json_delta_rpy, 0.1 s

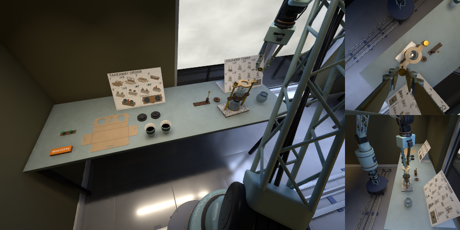R 735 -585 376, 0 0 -100, 74 67 0, 26. Base. Camera 56 192 847, 64 -16 -75, -24 -97 0

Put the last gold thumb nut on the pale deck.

{"arm": {"position": {"x": 0.0, "y": -0.4, "z": -12.8}, "grip": 0.00}}
